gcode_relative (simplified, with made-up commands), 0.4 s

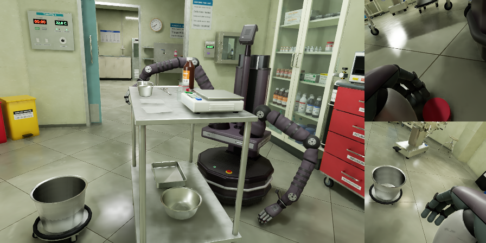R 500 -619 706, 10 17 -98, 88 -48 0, 70, tips 15 -1 140, 21 84 141, 4 85 140, -12 85 136, -27 88 121. L 232 361 19, -11 -29 -95, -88 47 -4, 64, tips 15 -2 140, 21 -82 141, 4 -82 140, -12 -82 136, -27 -84 120. Camera 1674 704 1074, -77 -57 -28, -61 79 4

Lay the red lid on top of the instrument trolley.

T1 G91 G1 X0.0 Y0.0 Z0.0 A0.0 B0.0 C0.0 S69.9
T2 G91 G1 X-2.7 Y-3.7 Z-2.3 A11.4 B-4.3 C-1.7 S64.9
